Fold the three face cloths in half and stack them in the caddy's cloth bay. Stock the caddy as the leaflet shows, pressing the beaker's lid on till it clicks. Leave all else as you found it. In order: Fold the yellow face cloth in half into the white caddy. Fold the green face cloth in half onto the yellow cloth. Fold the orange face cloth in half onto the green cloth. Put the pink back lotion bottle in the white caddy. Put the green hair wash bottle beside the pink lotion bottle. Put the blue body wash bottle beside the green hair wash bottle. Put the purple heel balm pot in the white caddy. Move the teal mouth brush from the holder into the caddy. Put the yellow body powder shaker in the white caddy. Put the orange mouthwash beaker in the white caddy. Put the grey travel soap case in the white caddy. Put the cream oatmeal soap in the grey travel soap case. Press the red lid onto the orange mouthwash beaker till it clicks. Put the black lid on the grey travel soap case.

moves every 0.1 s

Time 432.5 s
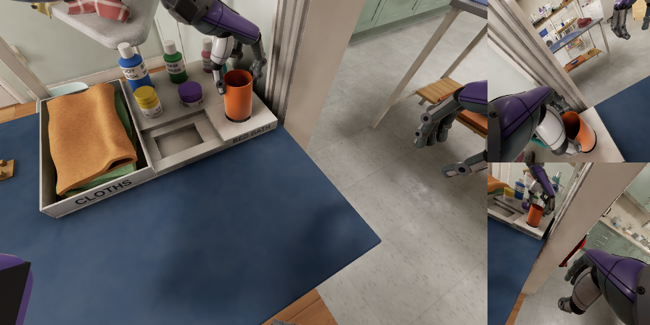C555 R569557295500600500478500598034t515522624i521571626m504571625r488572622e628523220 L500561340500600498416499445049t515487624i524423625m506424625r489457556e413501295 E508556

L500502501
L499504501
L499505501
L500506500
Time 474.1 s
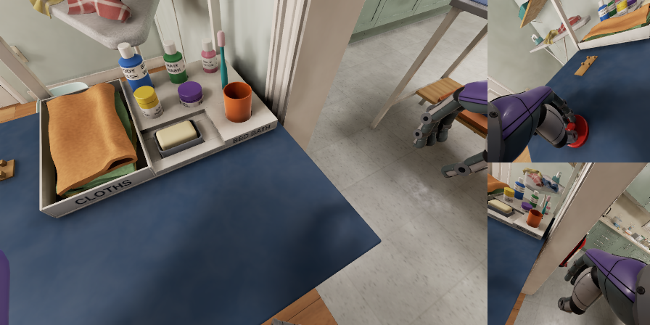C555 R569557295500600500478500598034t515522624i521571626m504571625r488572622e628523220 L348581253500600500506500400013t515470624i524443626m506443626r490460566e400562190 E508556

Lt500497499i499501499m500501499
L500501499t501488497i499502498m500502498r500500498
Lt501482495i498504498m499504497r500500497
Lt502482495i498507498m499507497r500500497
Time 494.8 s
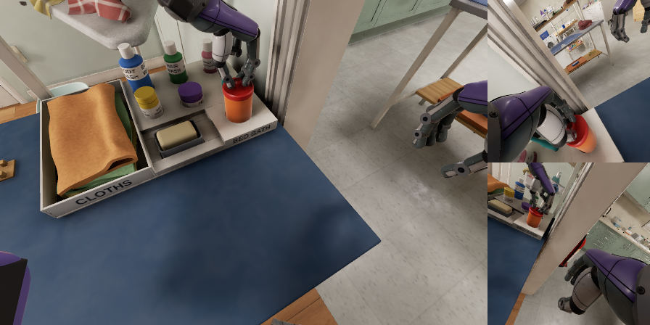C555 R569557295500600500478500598034t515522624i521571626m504571625r488572622e628523220 L500559339501600500416501445010t514467624i524442625m506443625r490457555e412499294 E508556

L500504500t501485495m500507497
Li498508497
L499502500
L498502499
L498502499
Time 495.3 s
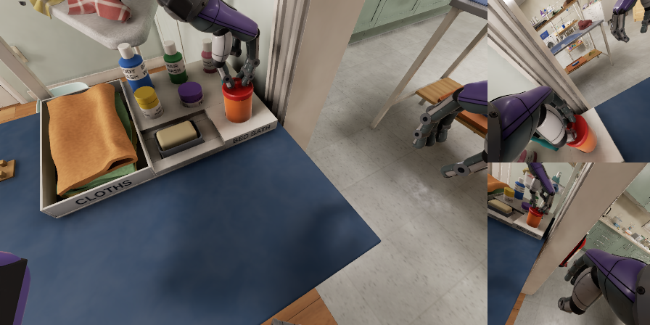C555 R569557295500600500478500598034t515522624i521571626m504571625r488572622e628523220 L499559339501600499416501445009t514467624i524442625m506443625r490457555e412499294 E508556

L497501500
hold
hold
L499500502
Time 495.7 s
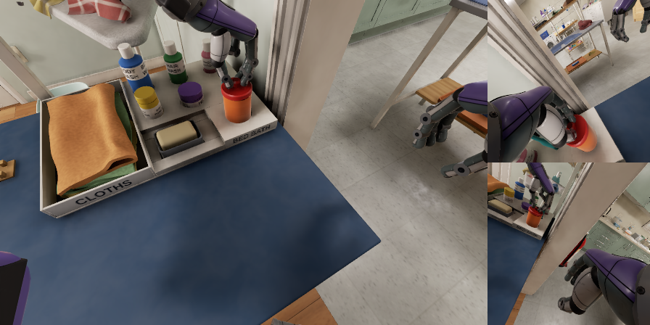C555 R569557295500600500478500598034t515522624i521571626m504571625r488572622e628523220 L499559339501600499416501445009t514467624i524442625m506443625r490457555e412500294 E508556

L498500502
L499502501
L500503500t501490497i499506498m500505498
L500503500t501488496
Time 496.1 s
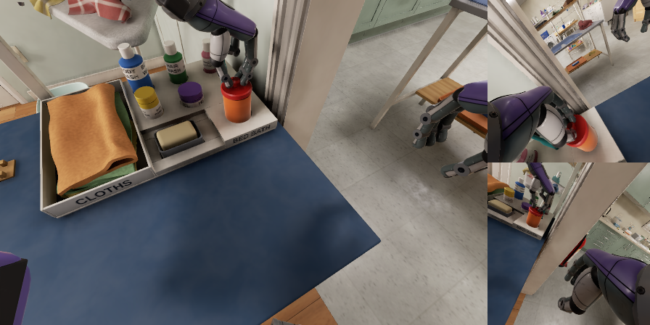C555 R569557295500600500478500598034t515522624i521571626m504571625r488572622e628523220 L499559339502600499416501445009t515467624i524442625m506443625r490457555e412500294 E508556

L499504500t501486496i498507498m500506497
Lt501484495i498508497m500507497
L499502501
L499502502t501485495
L499502502
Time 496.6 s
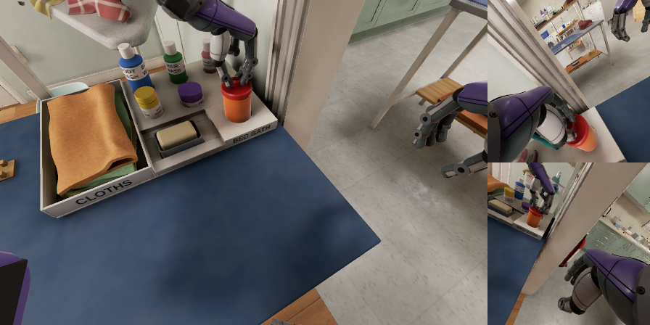C555 R569557295500600500478500598034t515522624i521571626m504571625r488572622e628523220 L499559340501600499416501445009t515467624i524442625m507443625r490457555e412500294 E508556

L500501502
L501501502
L502501501
L502499500
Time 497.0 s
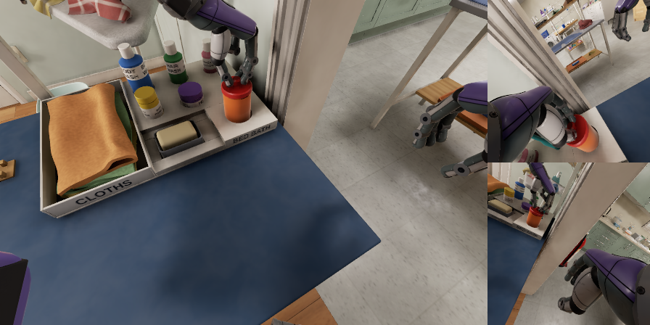C555 R569557295500600500478500598034t515522624i521571626m504571625r488572622e628523220 L499559340501600499417500445009t515467624i524442625m507443625r490457555e412500294 E508556

L502500500
L502502500
L501503500
L500504500t501486496i498507498
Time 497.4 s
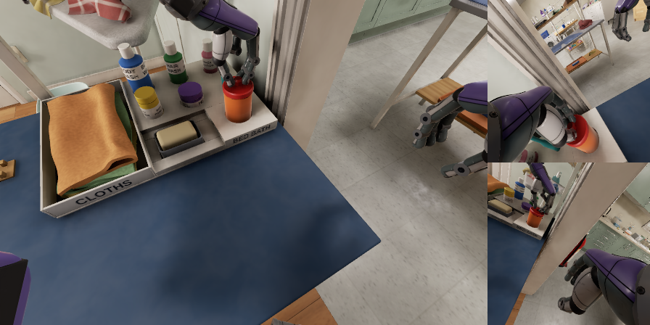C555 R569557295500600500478500598034t515522624i521571626m504571625r488572622e628523220 L500559340501600499416501445009t515467624i524442625m507443625r490457555e413500294 E508556

Lt502485495i498508498
L499504499i498508497
L499503500
L500502500
L501502500
L501501499
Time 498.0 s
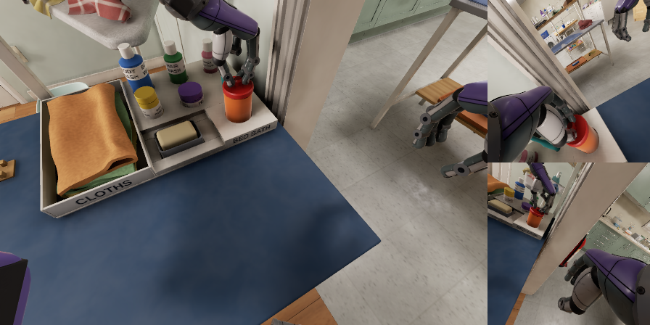C555 R569557295500600500478500598034t515522624i521571626m504571625r488572622e628523220 L500559340501600499416501445009t515467624i524442625m507443625r490457555e413500295 E508556

L502501499
L502501499
L501500498
L501500498
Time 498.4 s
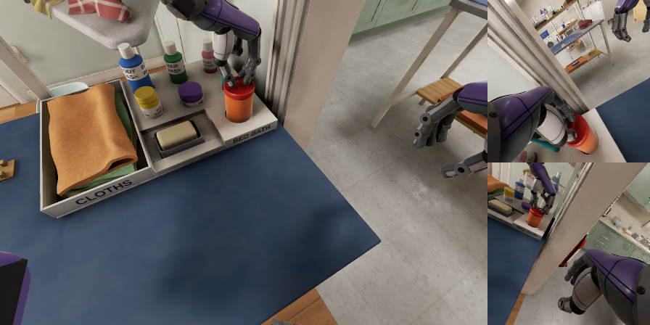C555 R569557295500600500478500598034t515522624i521571626m504571625r488572622e628523220 L500559340501600499416501445009t515467624i524442625m507443625r490457555e413499295 E508556

L501501500t501487496i499507498m499506497
L500503501t500490497i499506498m499505498
L500504501
Lt501488496
Lt501486496i498507498m500505498
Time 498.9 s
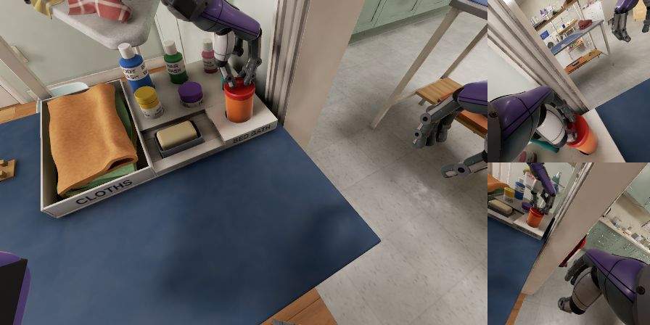C555 R569557295500600500478500598034t515522624i521571626m504571625r488572622e628523220 L500559340501600499416501445009t515467624i524442625m506444625r490457555e413499295 E508556

L499502500t501484495i498508497m500506497
L499502499
hold
L499501499
L499500498
hold
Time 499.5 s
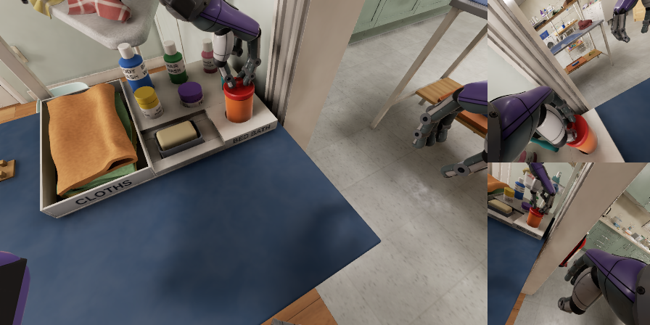C555 R569557295500600500478500598034t515522624i521571626m504571625r488572622e628523220 L500559339501600499416501445009t515467624i524442625m506443625r490457555e413499294 E508556

L499500498
Lt501487496i499507498m500505498
L499502499t500490497i499506498m500504498
L499503500
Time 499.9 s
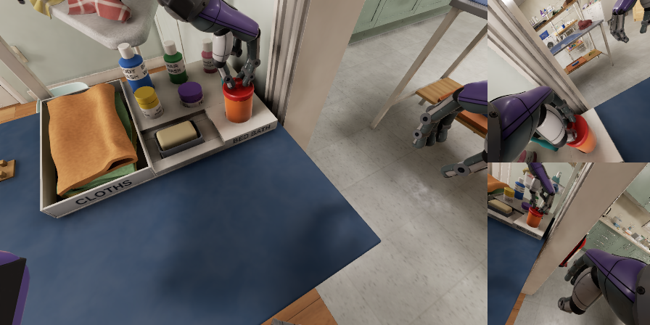C555 R569557295500600500478500598034t515522624i521571626m504571625r488572622e628523220 L500559339501600499416501445010t515467624i524442625m506443625r490457555e412499294 E508556

Lt500489497
L500504500t500487496i498507498m500505498
Lt501485495i498508497m500506497
L500502499m500507497
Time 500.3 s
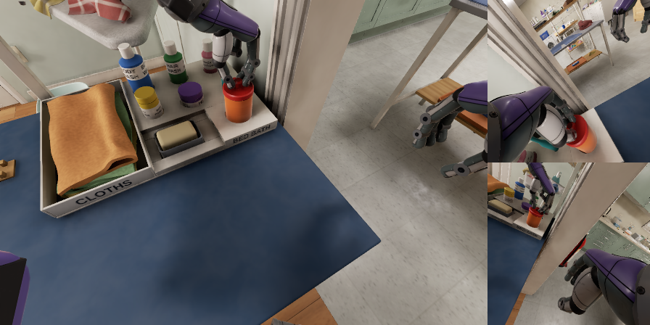C555 R569557295500600500478500598034t515522624i521571626m504571625r488572622e628523220 L500559339502600500417501445010t515467624i524442625m506443625r490457555e412499294 E508556

L498502499
hold
L498501500
hold
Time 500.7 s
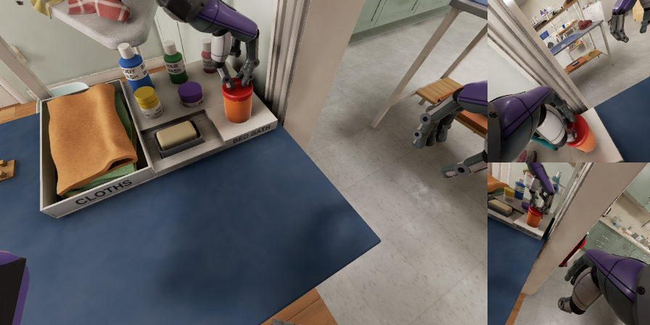C555 R569557295500600500478500598034t515522624i521571626m504571625r488572622e628523220 L499559339501600499416501445009t515467624i524442625m506443625r490457555e412499294 E508556

hold
L498500501
L497500501
L498502501
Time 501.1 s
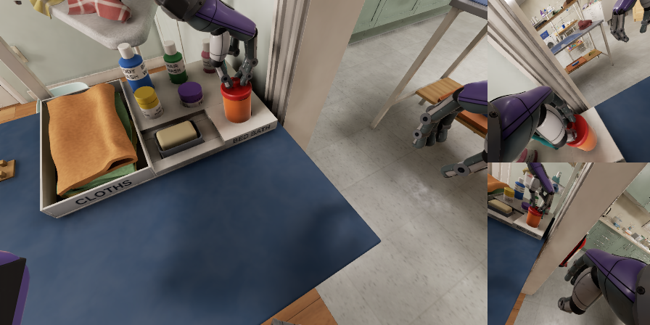C555 R569557295500600500478500598034t515522624i521571626m504571625r488572622e628523220 L499559339501600499416501445009t515467624i524442625m506443625r490457555e411499294 E508556

L500503500
hold
L500504500
hold
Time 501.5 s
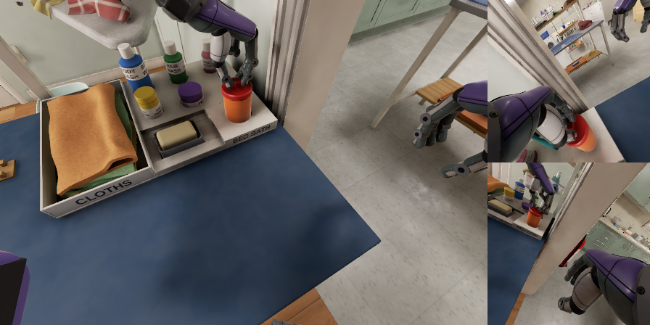C555 R569557295500600500478500598034t515522624i521571626m504571625r488572622e628523220 L499559339502600500416501445009t515467624i524442625m506443625r490457555e412499294 E508556

L498502500
L498502501
L498502501
L498501501
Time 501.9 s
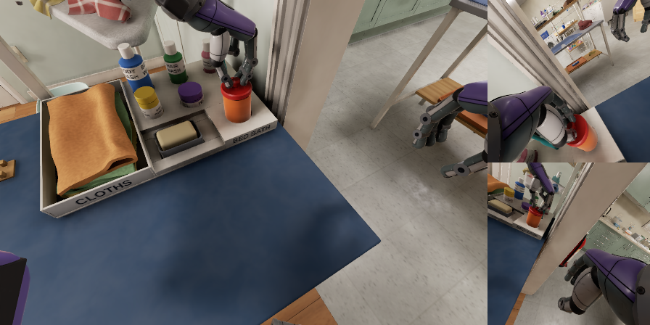C555 R569557295500600500478500598034t515522624i521571626m504571625r488572622e628523220 L499559339502600499416501445009t515467624i524442625m506443625r490457555e412499294 E508556

L499501502
hold
L500500502
L501500501
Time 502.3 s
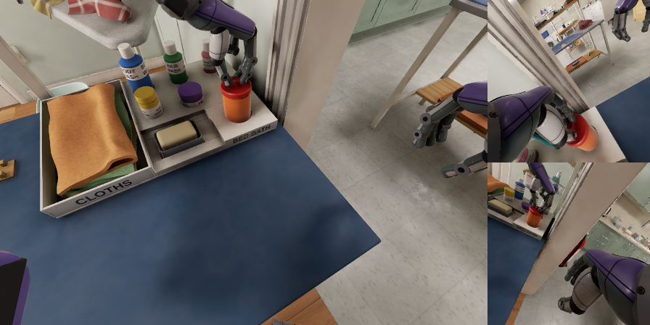C555 R569557295500600500478500598034t515522624i521571626m504571625r488572622e628523220 L498559340501600499417501445009t515467624i524442625m506443625r490457555e412499294 E508556

L501502500
L501503500
L500503500
L500504500
hold
L500505500
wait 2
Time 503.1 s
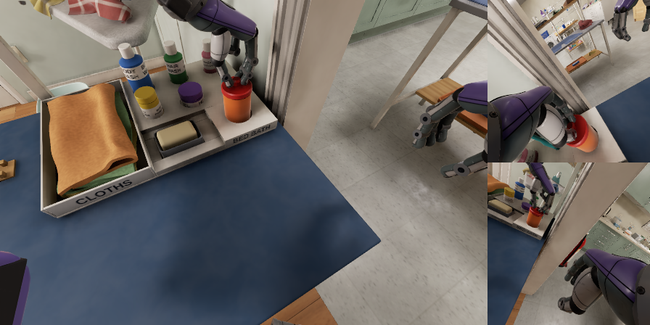C555 R569557295500600500478500598034t515522624i521571626m504571625r488572622e628523220 L499559340501600499416501445009t515467624i524442625m506443625r490457555e412499294 E508556

L499504500
L500503500
L501502501
hold
L500503500
L500504500
hold
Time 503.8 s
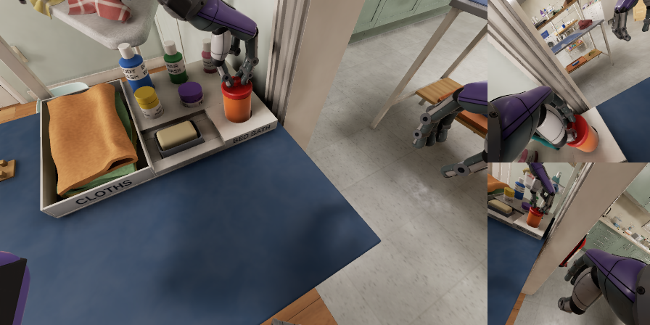C555 R569557295500600500478500598034t515522624i521571626m504571625r488572622e628523220 L499559340501600499416501445009t515467624i524442625m506443625r490457555e412499294 E508556

L500505500
L500504501
L501503501
L501503500
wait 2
L500504500
hold
L502502500
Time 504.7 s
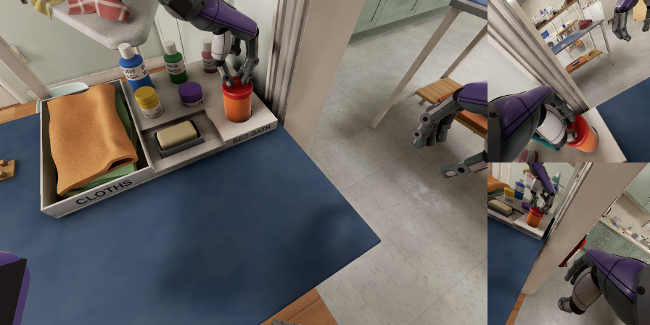C555 R569557295500600500478500598034t515522624i521571626m504571625r488572622e628523220 L499559340501600499416501445009t515467624i524442625m506443625r490457555e413499294 E508556

L503502500
hold
L502501499
hold
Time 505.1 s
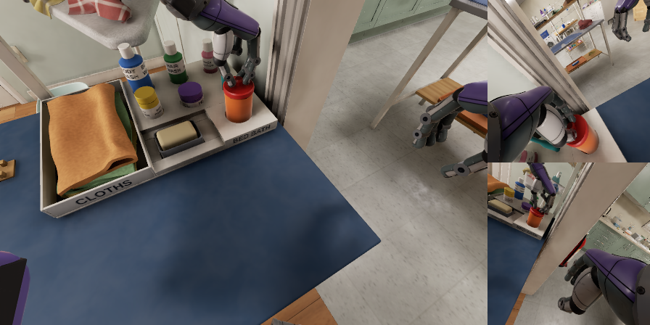C555 R569557295500600500478500598034t515522624i521571626m504571625r488572622e628523220 L500559340501600499416501445009t515467624i524442625m506443625r490457555e413499295 E508556

hold
L500500499
L501500498t500485495m500506498
L501502499t499487496i499507498m500505498
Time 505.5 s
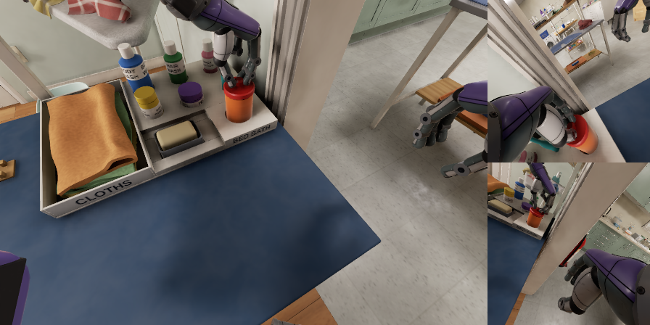C555 R569557295500600500478500598034t515522624i521571626m504571625r488572622e628523220 L500559340501600499417500445009t515467624i524442625m506443625r490457555e413499294 E508556

Lt499490497i499505499m500504499
L500503500t499489496i499506498m500504498
L499504500t500487496m500505498
Lt500485495i499507497m500506497
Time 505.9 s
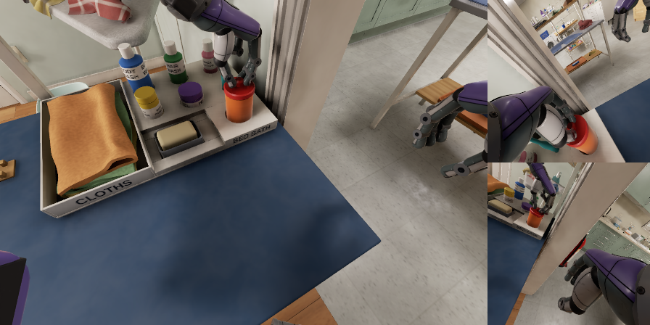C555 R569557295500600500478500598034t515522624i521571626m504571625r488572622e628523220 L500559340501600499417501445010t515467624i524442625m506443625r490457555e413499294 E508556

L500502499t500484495
L499502498
Li498507498
L498501499
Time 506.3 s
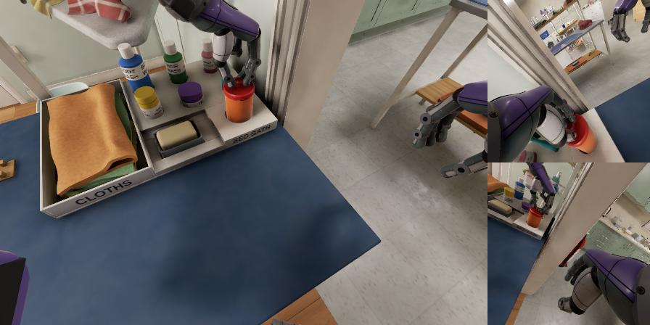C555 R569557295500600500478500598034t515522624i521571626m504571625r488572622e628523220 L500559339501600499417501445009t514467624i525442625m506443625r490457555e413499294 E508556

L498501499
L498501500
L498500501
L499500502
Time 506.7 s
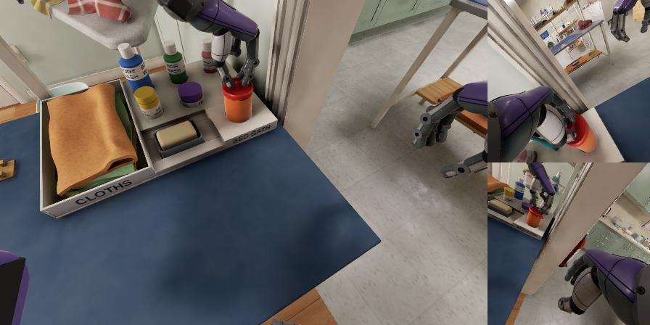C555 R569557295500600500478500598034t515522624i521571626m504571625r488572622e628523220 L499559339501600499416501445009t514466624i524442625m506442625r490457555e412499294 E508556

L500502501t501488496
L501503500t501490497i499505498m499505498
Li498506498m499506498
L500504500t502487496
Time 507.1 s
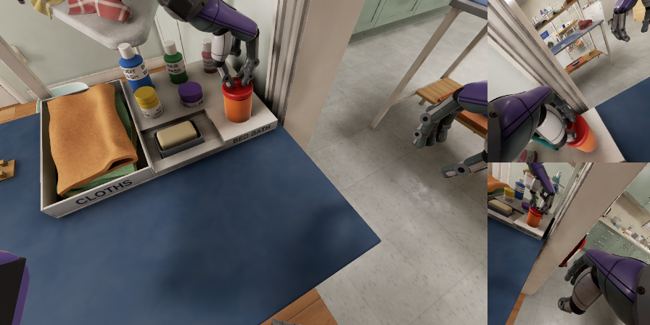C555 R569557295500600500478500598034t515522624i521571626m504571625r488572622e628523220 L499559339501600499416501445009t514467624i524442625m506443625r490457555e412499294 E508556

Lt502485495i498507497m500506497
L500504500i499508497
hold
hold
L500498500
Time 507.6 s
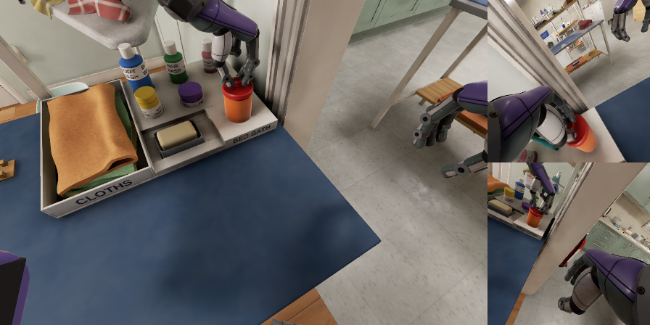C555 R569557295500600500478500598034t515522624i521571626m504571625r488572622e628523220 L499559340501600499416501445009t514467624i525442625m506443625r490457555e412499294 E508556

L500495500
L501488500
L500481500
L500478500
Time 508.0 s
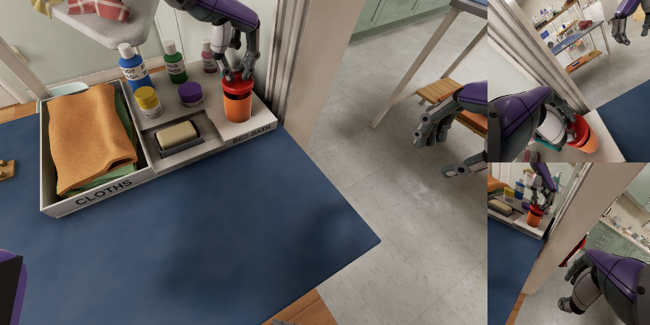C555 R569557295500600500478500598034t515522624i521571626m504571625r488572622e628523220 L499555339501600499417501445009t514467624i525442625m506443625r490457555e412497293 E508556

L500479500
L501487500
L500495500
hold
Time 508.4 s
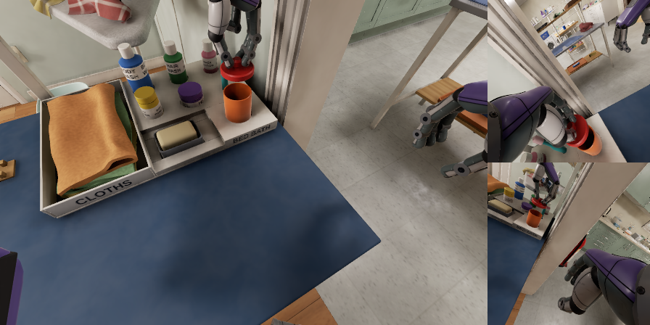C555 R569557295500600500478500598034t515522624i521571626m504571625r488572622e628523220 L499549339501600499416500445009t514467624i525442625m506443625r490457555e413495292 E508556

Lt503485495m500507497
hold
hold
L500510500
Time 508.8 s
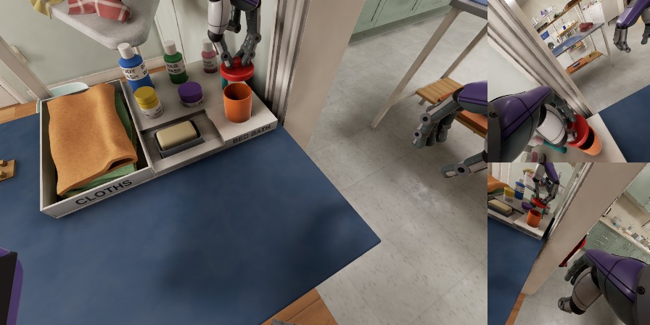C555 R569557295500600500478500598034t515522624i521571626m504571625r488572622e628523220 L499549339501600499416501445009t515467624i525442625m506443625r490457555e412495292 E508556

L500519499
L499521499
L500516500
L500511500
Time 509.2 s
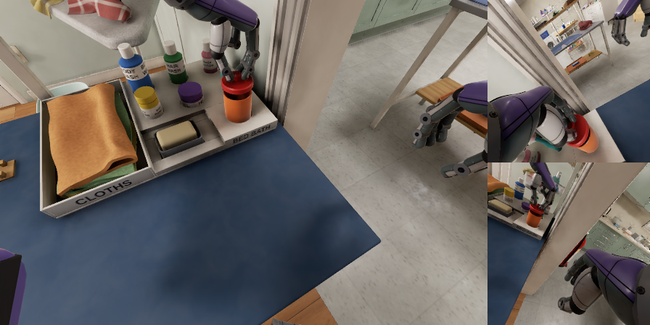C555 R569557295500600500478500598034t515522624i521571626m504571625r488572622e628523220 L499556339501600499417501445009t515467624i525442625m506443625r490457555e412497293 E508556

L500507500
hold
L500501500
hold
hold
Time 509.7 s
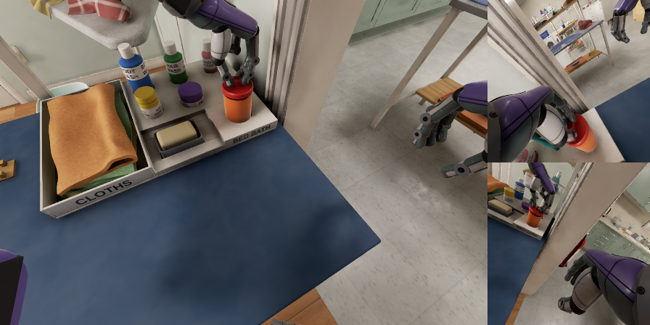C555 R569557295500600500478500598034t515522624i521571626m504571625r488572622e628523220 L499558339501600499416501445009t515467624i525442625m506443625r490457555e412498294 E508556

L500501500
hold
L500502500
L500502500
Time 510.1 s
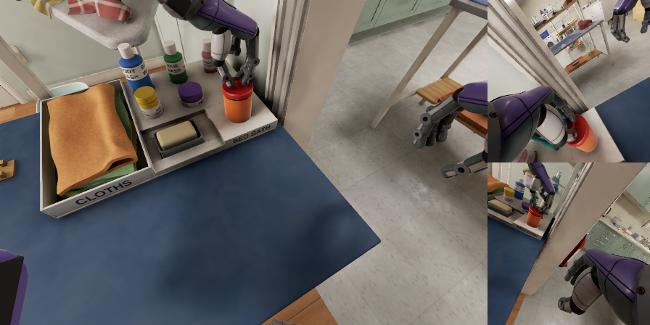C555 R569557295500600500478500598034t515522624i521571626m504571625r488572622e628523220 L499559339501600499416501445009t516467624i525442625m506443625r490457555e412498294 E508556

L500503500
L500503500
L500503500
L500500500
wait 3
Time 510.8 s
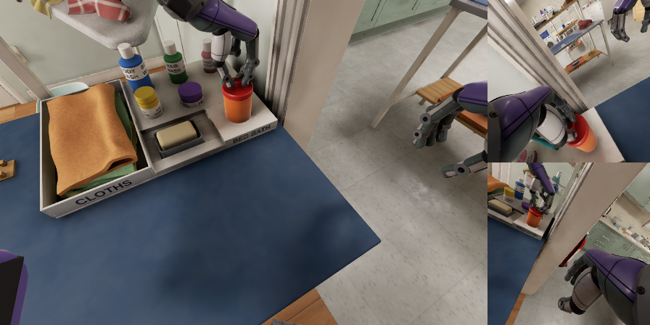C555 R569557295500600500478500598034t515522624i521571626m504571625r488572622e628523220 L499559339501600499416501445009t516467624i525442625m506443625r490457555e412498294 E508556

hold
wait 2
Lt503476490i496513495m499510495r500500501
Lt504469485i496517493m499514493
Lt504468485i496517493
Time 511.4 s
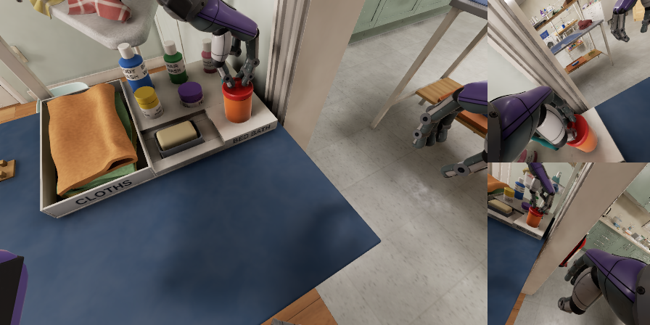C555 R569557295500600500478500598034t515522624i521571626m504571625r488572622e628523220 L499559339501600499416501445008t516466623i525442625m507443625r490457556e412498294 E508556

Li496518493m499515493
Lm498516492
Lt504472487i495516493m498515493r500500499
Lt504470487i494516493
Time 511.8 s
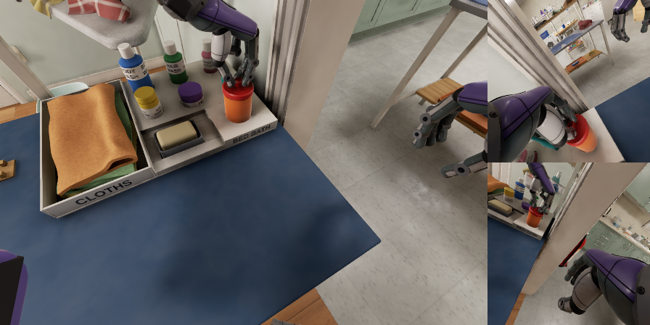C555 R569557295500600500478500598034t515522624i521571626m504571625r488572622e628523220 L499559339501600499416501445006t516465623i526442626m505446624r490457556e412498294 E508556

L500502500t505469485i494518491m500511494
L500504500
Lt504470486i495521491m501511494
hold
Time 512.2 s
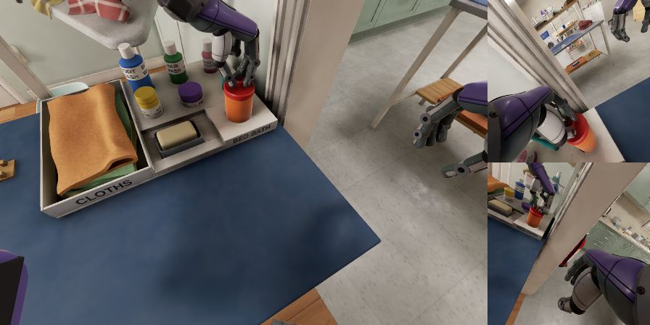C555 R569557295500600500478500598034t515522624i521571626m504571625r488572622e628523220 L499559339502600500417501445003t516463623i527441626m505450622r490457555e412498294 E508556

Li493522490m501504498
Lt503472486i493520491
hold
hold
